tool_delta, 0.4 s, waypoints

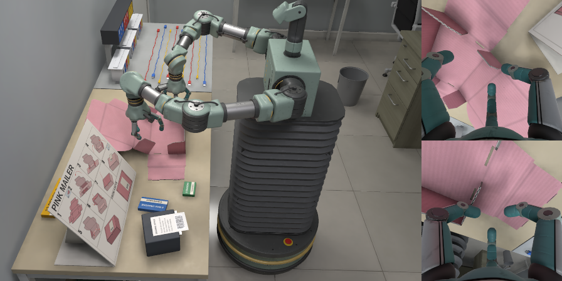R -127 1042 1511, 0 100 4, -4 -5 100, 46, tips 0 -30 131, 27 16 133, -28 16 133. L -244 985 1229, 7 100 3, -28 4 -96, 75, tips 0 28 144, 66 -38 140, -28 -16 147. Base. Camera 1105, 2 64 77, 100 -3 0

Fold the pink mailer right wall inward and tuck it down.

R500501508497499500502t500497503i500500500m500500500 L495501539498501497509t500505502i508495499m500500500
